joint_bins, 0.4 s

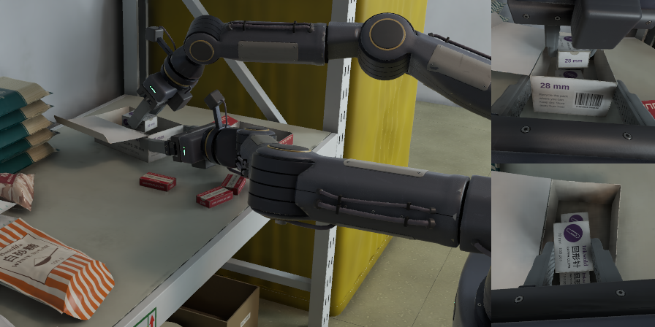R joints -7 76 22 23 -58 53 -152, 827 -118 65, 63 -6 -78, -10 -100 0, 39. L joints 2 91 55 61 4 -42 101, 770 -107 40, 95 -27 -15, -27 -96 0, 91. Torso joints 123. Camera 38 1147 584, 38 -84 -38, -91 -42 4

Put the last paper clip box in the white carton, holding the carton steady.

130 132 126 131 127 122 132 126 128 128 128 128 128 128 128 206 128
